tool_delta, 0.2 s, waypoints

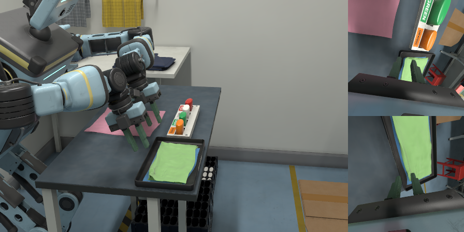R -108 553 1130, 37 93 -6, 91 -37 -17, 26. L -76 558 1327, 36 93 -7, 92 -37 -16, 26. Base. Camera 642, -1 38 93, 100 2 0

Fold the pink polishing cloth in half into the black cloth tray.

R539478495506499500503 L538479495506500500503 B500500500
